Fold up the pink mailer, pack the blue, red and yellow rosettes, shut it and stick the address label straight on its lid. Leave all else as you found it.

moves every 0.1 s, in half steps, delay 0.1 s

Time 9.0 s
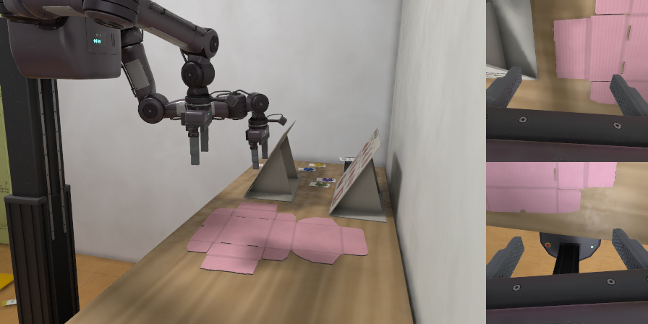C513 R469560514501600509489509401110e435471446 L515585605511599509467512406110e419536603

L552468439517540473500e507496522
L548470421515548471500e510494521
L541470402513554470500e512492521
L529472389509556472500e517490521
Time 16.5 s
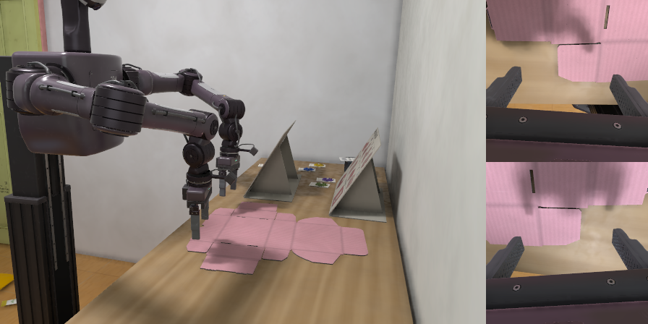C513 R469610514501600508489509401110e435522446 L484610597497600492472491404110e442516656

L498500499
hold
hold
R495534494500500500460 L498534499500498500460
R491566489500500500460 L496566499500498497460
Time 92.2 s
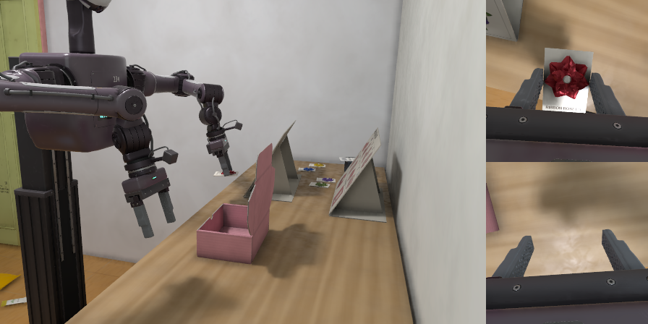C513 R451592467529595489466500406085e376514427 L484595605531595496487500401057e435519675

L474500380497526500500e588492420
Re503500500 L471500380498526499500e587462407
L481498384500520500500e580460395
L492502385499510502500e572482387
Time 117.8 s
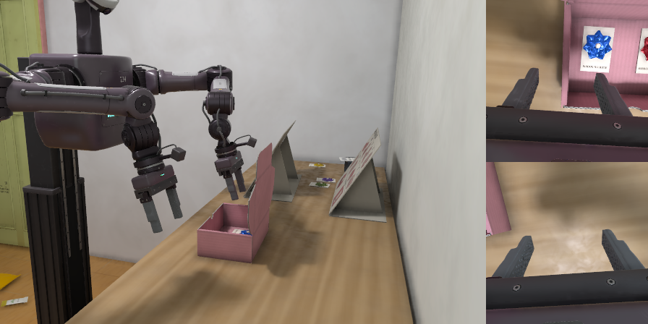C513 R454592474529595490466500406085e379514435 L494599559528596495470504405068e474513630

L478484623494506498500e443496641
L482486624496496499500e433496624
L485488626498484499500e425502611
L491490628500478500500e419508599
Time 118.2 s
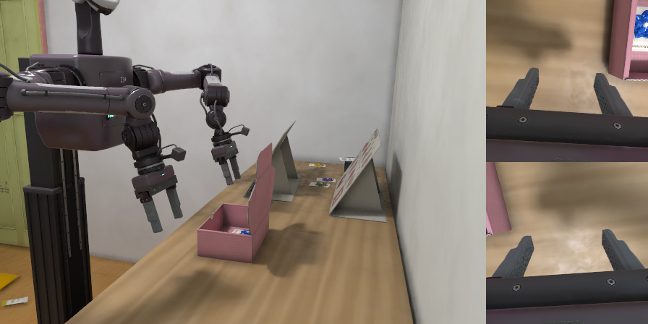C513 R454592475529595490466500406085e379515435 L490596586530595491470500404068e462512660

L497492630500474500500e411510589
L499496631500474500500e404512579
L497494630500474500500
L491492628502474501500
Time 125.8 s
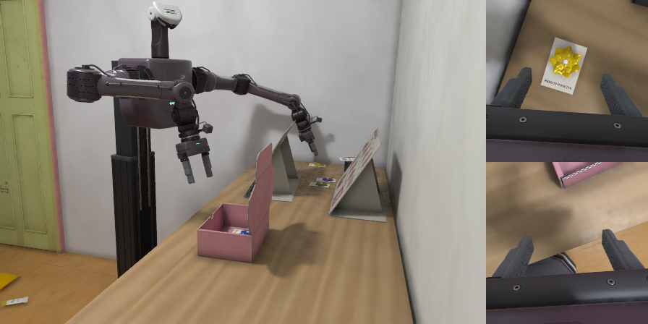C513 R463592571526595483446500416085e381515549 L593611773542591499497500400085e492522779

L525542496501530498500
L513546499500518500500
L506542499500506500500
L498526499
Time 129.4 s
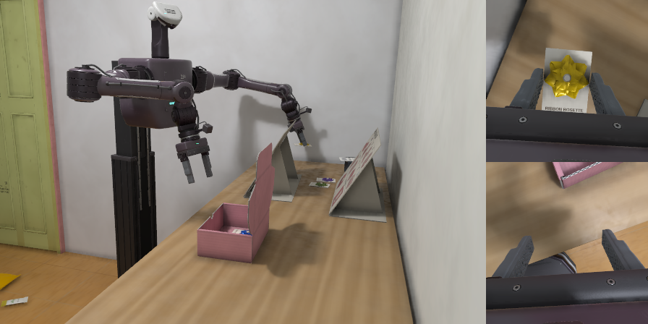C513 R463591571526595483446500416085e381515549 L574597769539592502507500400057e477517790

L389488474498498506500e429498529
L386486474498498506500e430500524
L385486476500496507500
L385486476
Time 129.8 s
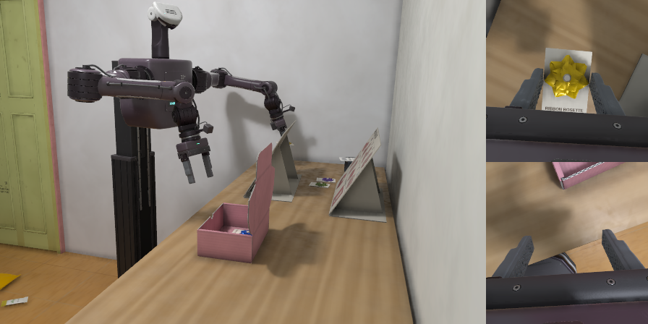C513 R464592571526595483446500416085e381515549 L550595764536593503508500400057e461516796

L386486474498498506500
L393488475498498506500
L434492486
L476498496
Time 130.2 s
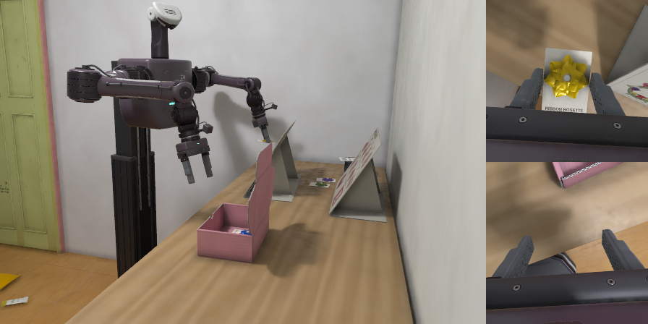C513 R463592571526595483446500416085e381515549 L526592758532595503511500401057e445514799

hold
hold
L498498499499500502500
hold
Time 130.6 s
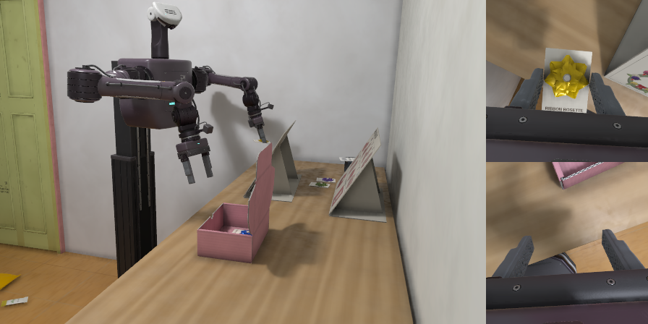C513 R464592571526595483446500416085e381515549 L523592758531595503511500401057e443514799

L497498500 B500498501
B501493502
B501485504
B502476506
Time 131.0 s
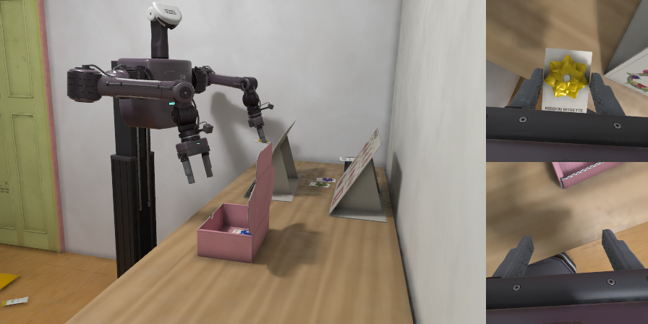C513 R463591571526595483447500415085e381515548 L523592758531595503511499401057e443514798

B503467508
B504460510
B505455511
B505449513
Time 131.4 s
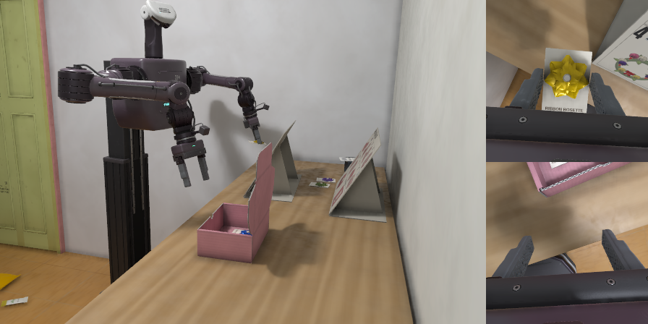C513 R461592559527595484449500414085e379516535 L516592747531595504513500401057e435514786

B506444514
B506440516
B507437516
B507434517
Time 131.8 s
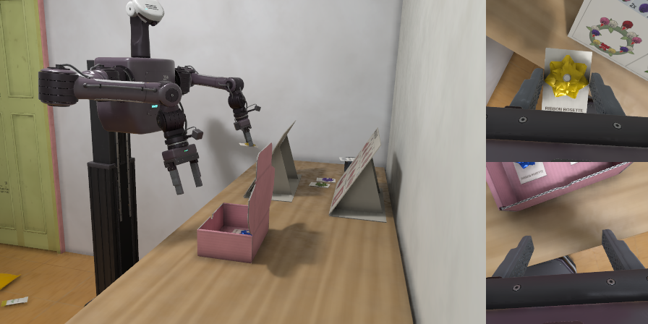C513 R458592539527595485452500412085e377515511 L504592730530595505518499402057e422514765

B507433517
B507432517
B507433517
B507434517
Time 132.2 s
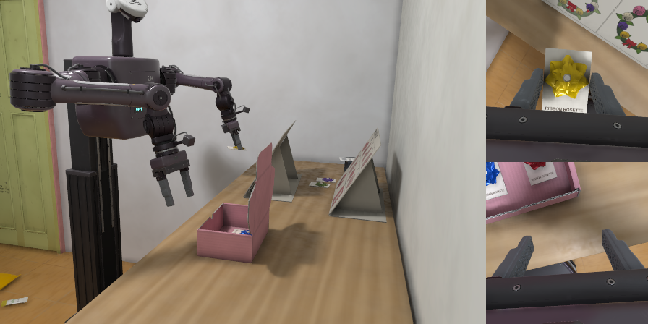C513 R454592515528595487457500410085e376515482 L491592707530595507523500403057e407514738

B506437516
B506441515
B505445514
B505450513
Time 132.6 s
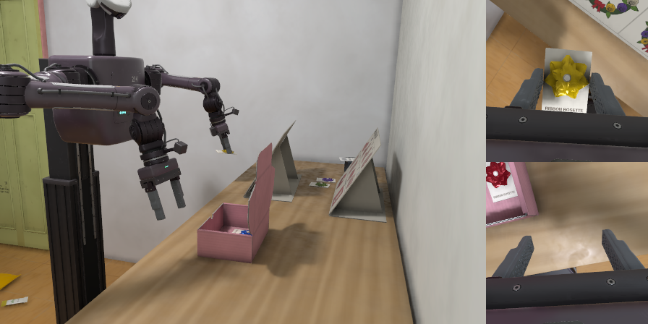C513 R453592491529595488462500408085e376515455 L480592685530595508528500404057e394514712

B504456512
B504462510
L499500504500500500500 B503470508
B502478506
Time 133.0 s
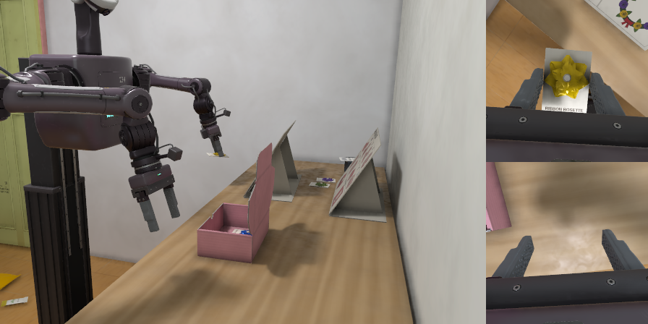C513 R452592474529595490465500406085e376515436 L472591669530595509531500405057e385514693

B501486504
B501493501
hold
hold
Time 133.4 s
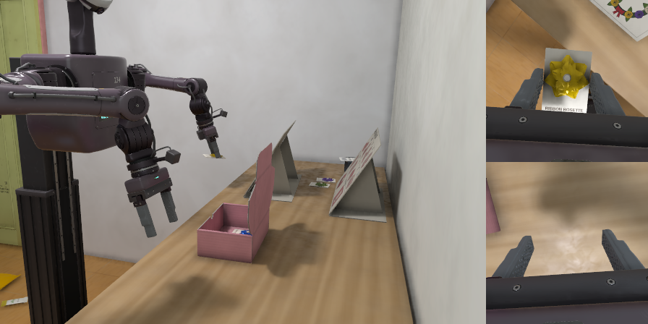C513 R452592468529595490466500406085e377515429 L470591663529595510532500405057e383514686

hold
hold
hold
L523504450500512500500
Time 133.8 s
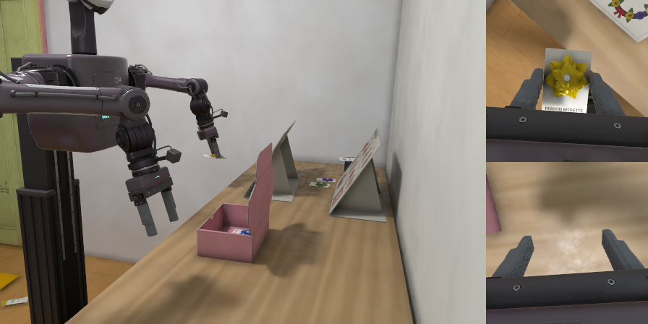C513 R452592469529595490466500406085e377515429 L470592664529595510532500405057e383514686

L547510404500522500500
L556512385500526500500
L550512386500528500500
L538508383500528500500
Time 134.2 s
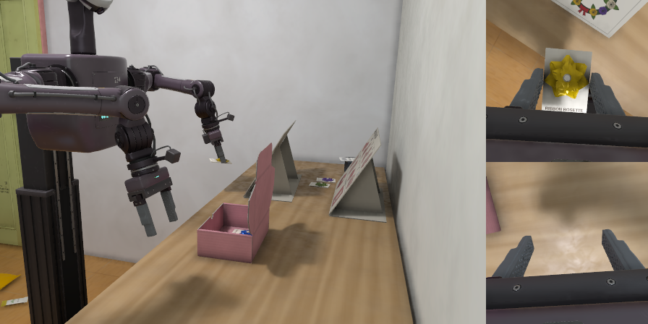C513 R452592469529595490466500406085e377515429 L478594647530595506519500402057e400515687

L527502380501526498500
L519500379501526498500
L511500376498528499500
L499498375497528500500e601508446
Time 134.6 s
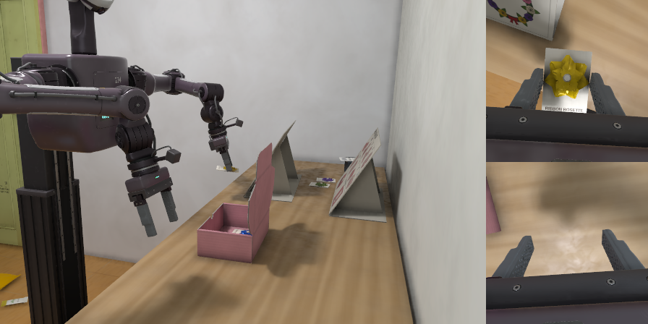C513 R452592469529595490466500406085e377515429 L486595621531595500499501400057e425518682

L491498377500526500500e602506437
L484498377500526500500e599502425
L476500376500526500500e595484415
L479500376498522499500e589458401
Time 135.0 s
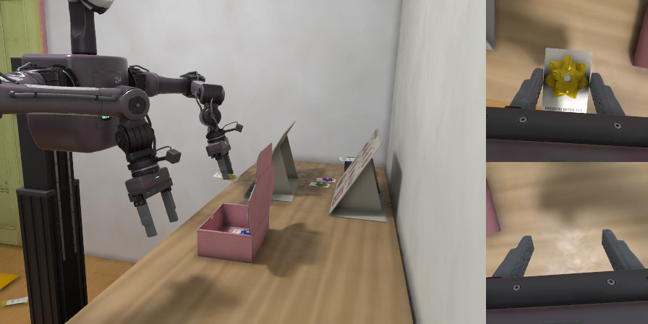C513 R452592468529595490466500406085e377515429 L484595594530595494478500402057e447520669

L487502379498516499500e583466387
L496506380498506499500e571472377
L502510377498498499500e559476366
L510510378498494496500e546492361
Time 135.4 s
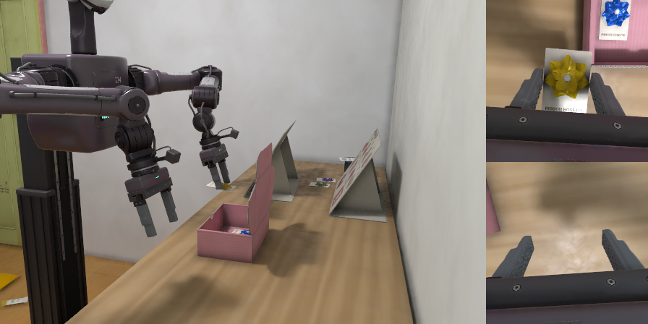C513 R452592468529595490466500406085e377515429 L482596567530595490468500405057e465512644

L512512382498494496500e530508370
L512522392498494496500
L512536409498494499500
L515558430498496499500
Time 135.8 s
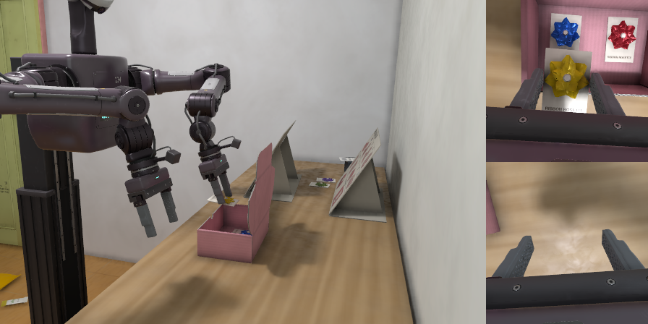C513 R452592468529595490466500406085e377515429 L485600541532594491472501404057e472513616

L516574453e495560448
L512574479e495552472
L506566495
L503554502
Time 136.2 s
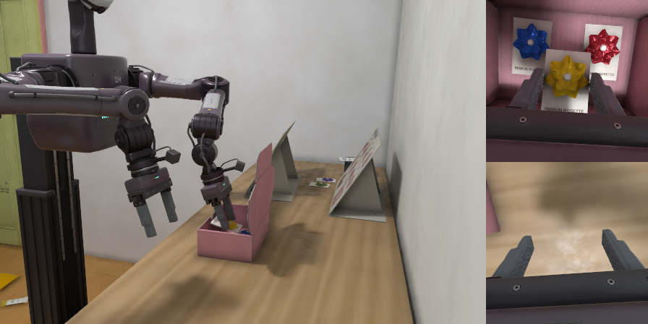C513 R452592468529595490466500406085e377515429 L488615529533594492474501403057e472523603

L499540504
L498522503
hold
hold
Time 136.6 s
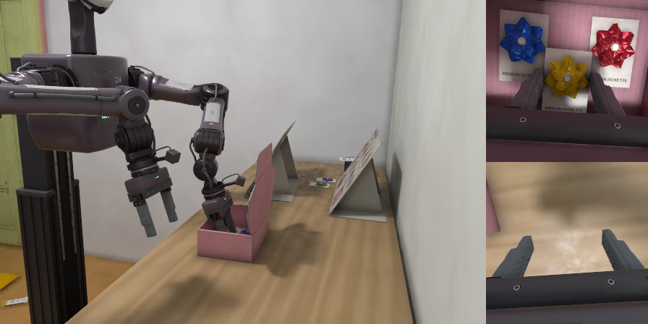C513 R452592468529595490466500406085e377515429 L489624529533594491474500403057e471528602

hold
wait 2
L498498506
hold
L499496504
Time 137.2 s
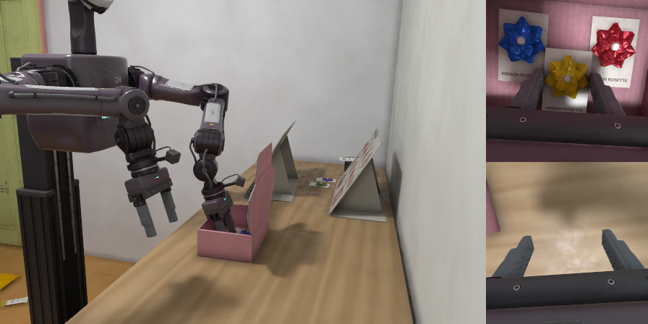C513 R452592468529595490466500406085e377515429 L489624529533594491474500403057e471528603

hold
hold
R528494522497490500460 L499498502500500500511
R556490542494478498460 L499496502
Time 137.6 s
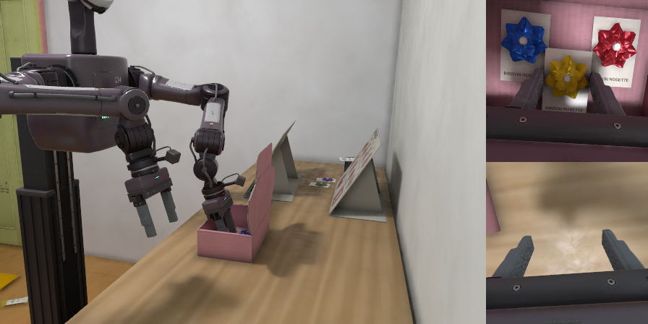C513 R452592468529595490466500406085e377515429 L489624529533594491474500403057e471528603

R566488548492474497460
R562486548494474498500e573482521 L499496504
R552482544497472498500e558476521 L495482504
R544478538500470497460e536478515 L492462504
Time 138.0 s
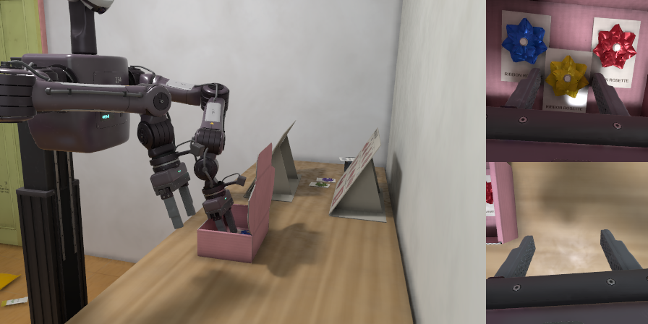C513 R466590477532594491483496401074e393513432 L489623529533594491474500403068e471527603

R535476537506464499471 L489430509
R531474536512458501500 L487404518500502500500e504450522
R525470534513454502500 L496400534499514502500e507444553
R518470530513454502500 L506412548496530502500e500450588
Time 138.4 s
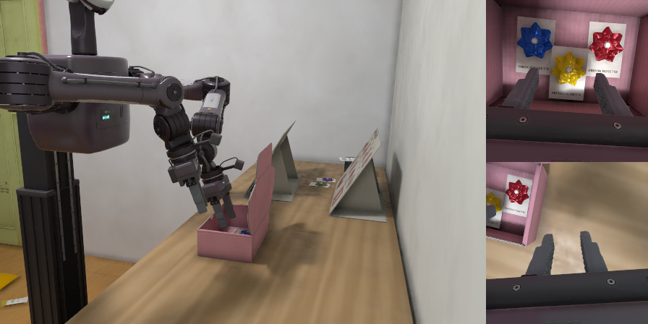C513 R475584486533594506515501401030e397509434 L487606532533594490472500404068e472517611

R519468528513454499500 L516422567495544504500
R519466525513454499500 L524428580492552504500
R521468519513456495500 L528434585492556504500
R524468514515458489500 L531438585492558504500
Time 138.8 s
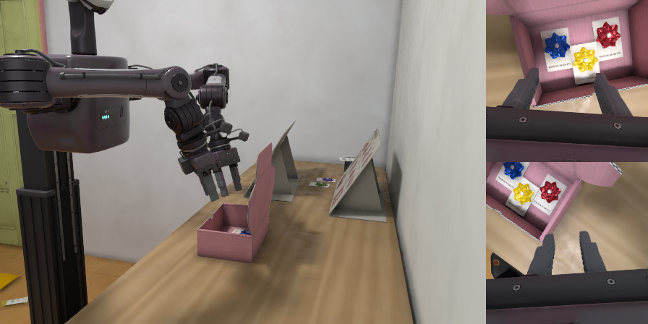C513 R479578491528593524545510411030e398509435 L491591544526594478446495416068e470511632

R526470508517462483500 L531440575492558504500
R527470504518462478500 L533442562491558503500e463484560
R529470501518462478500 L535446537481558496500e469490544
R530470499519462479500 L537450516471556489500e475502536
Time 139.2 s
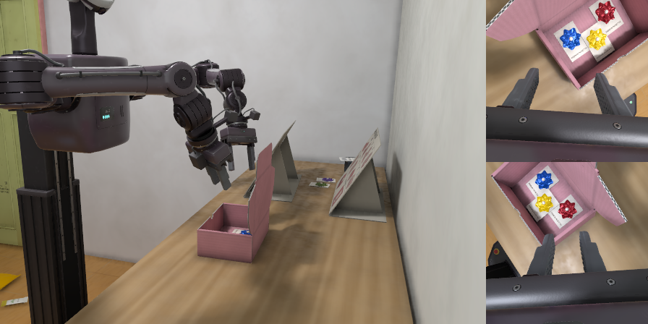C513 R485572493528586543571512430030e396510434 L498578561510592463416489448068e460508653

R530470502519462479500 L540456499464554485500e485508521
R532470503519462477500 L541456487461554485500
R532472503519462477500 L539460479463554486500
R534474504516464480500 L539462469463554486500
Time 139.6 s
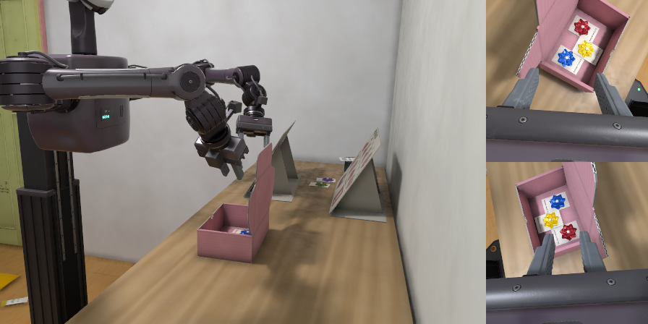C513 R492565493525574563589507455030e399510435 L507568561498579439401489490068e456509659

R542482513512476486500 L541468458469542488500
R545488519506488492500 L539476454480528491500
R526494515502494497500 L523486470489516495500
L504494491
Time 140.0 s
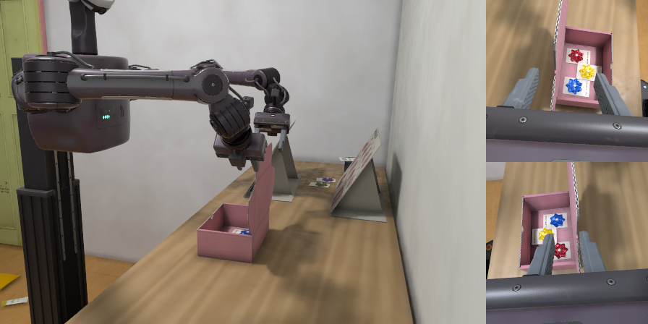C513 R502561495520565574597501474030e409509440 L516561553482565426403499523068e463508648

R494496501
R494496501
hold
hold
